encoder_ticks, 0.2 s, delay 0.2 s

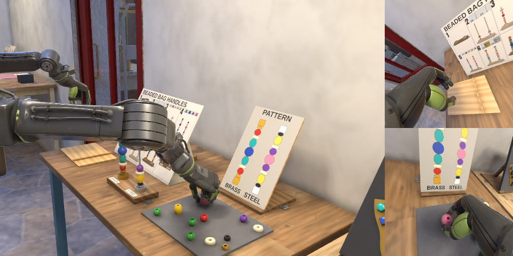R joints 91 48 -119 91 43 -53 118, 597 -297 28, 20 22 -95, 73 -68 0, 14, tips 15 26 124, 15 66 125, 7 44 64, -9 41 58, -21 41 52. L joints 103 67 -97 108 66 -70 55, 522 331 208, 1 0 -100, -99 -17 -1, 25, tips 15 -27 125, 23 -67 125, 6 -66 126, -10 -40 66, -21 -39 60. Torso joints 378. Base. Camera -145 -1018 547, 66 70 -27, 73 -69 2
3080,2591,699,3082,2537,1451,3396,14,15,26,124,15,66,125,7,44,64,-9,41,58,-21,41,52,3218,2813,945,3279,2801,1254,2679,25,15,-27,125,23,-67,125,6,-66,126,-10,-40,66,-21,-39,60,378,0,0,2048

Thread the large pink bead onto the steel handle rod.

3127,2602,692,3123,2567,1421,3386,0,16,35,122,16,58,123,7,45,62,-10,42,56,-21,41,51,3219,2813,945,3280,2801,1253,2678,25,15,-27,125,23,-67,125,6,-67,125,-10,-40,66,-21,-39,59,377,0,0,2048
